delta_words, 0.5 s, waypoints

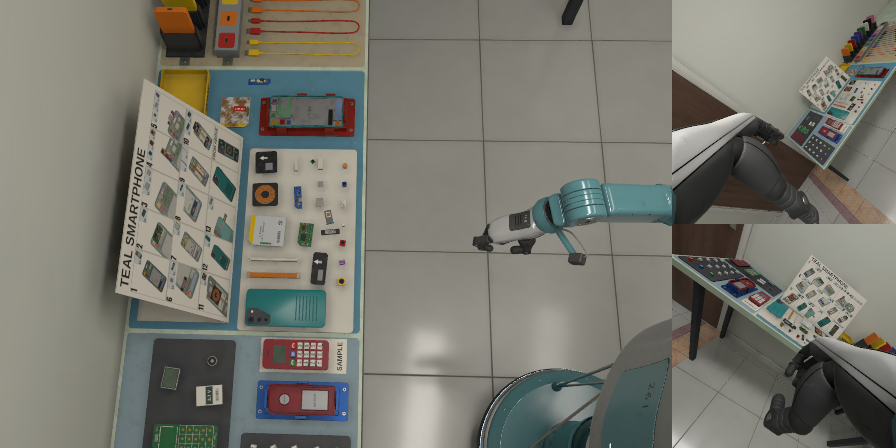R 272 1361 395, -1 99 -12, -100 0 10, 18, tips 17 24 106, 17 70 108, 6 44 75. L 254 813 -97, 0 100 0, 96 0 -28, 96, tips 15 12 123, 21 -106 124, 4 -106 125. Base. Camera 2296, -3 95 32, 100 4 0

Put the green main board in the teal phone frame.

R right 0 tipaway 0 close 1t500499500i500501500m500500500 L right 0 tipaway 0 B534459538
